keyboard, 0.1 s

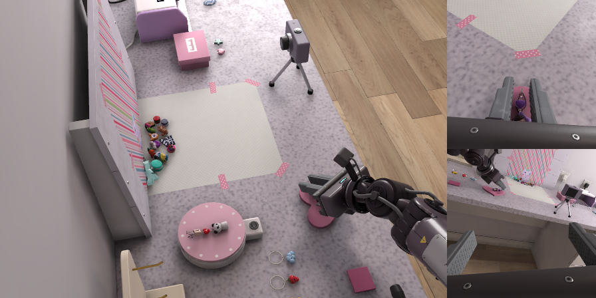R 706 695 643, -99 14 9, 2 -43 90, 110. L 142 834 609, -55 57 61, 74 0 67, 18. Camera 871, -3 76 65, 100 4 0

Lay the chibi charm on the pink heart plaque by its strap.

L> d3 r9 s3 z15
